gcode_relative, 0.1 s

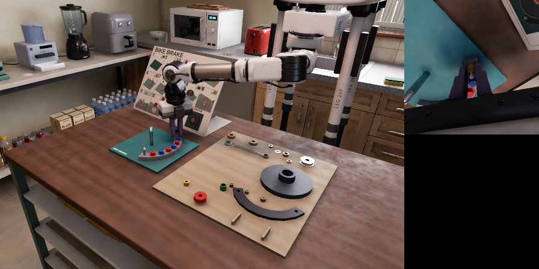R 718 -255 43, -1 0 -100, -86 51 1, 14. Base. Camera 1441 361 536, -73 -51 -46, -58 81 2

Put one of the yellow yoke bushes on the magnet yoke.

G91 G1 X0.0 Y0.0 Z0.0 A0.0 B0.0 C0.0 S24.5
